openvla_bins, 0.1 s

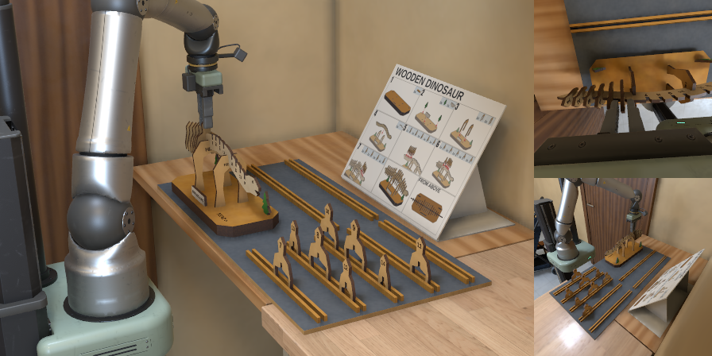R -136 -126 1987, 3 94 35, 42 30 -86, 13. Base. Camera 750, -3 -94 -34

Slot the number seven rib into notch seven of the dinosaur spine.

128 121 125 128 128 128 30 128 128 128
